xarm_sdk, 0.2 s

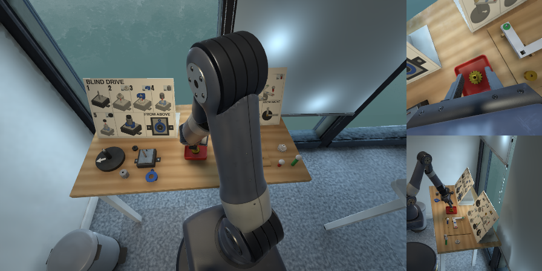R 470 52 82, 46 -18 -87, -38 -92 -1, 51. Head -14 52. Camera 14 136 719, 60 -15 -79, -24 -97 0
arm.set_servo_cartesian([469.5, 51.6, 81.9, -179.2, -29.8, -23.0])
arm.set_gripper_position(392)
head.move(-14.1, 52.0)

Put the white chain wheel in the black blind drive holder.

arm.set_servo_cartesian([461.7, 15.6, 105.6, -179.3, -29.8, -29.5])
